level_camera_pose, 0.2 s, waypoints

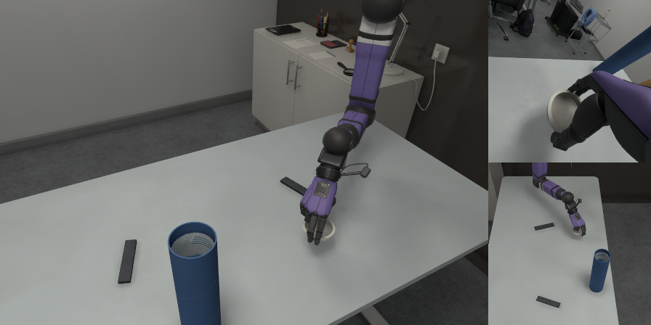R 207 718 689, 0 100 0, -46 0 -89, 79, tips 15 -1 122, 24 93 122, 6 93 123, -8 28 66, -17 31 57. Base. Camera 807, 1 59 81, 100 -1 0
R552680422500600500454500411079t500500500i500500500m500500500r500500500l500500500 B500500500

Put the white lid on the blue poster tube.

R545666416500600501452501412063t501511500i499491501m500499500r500500498l501499501
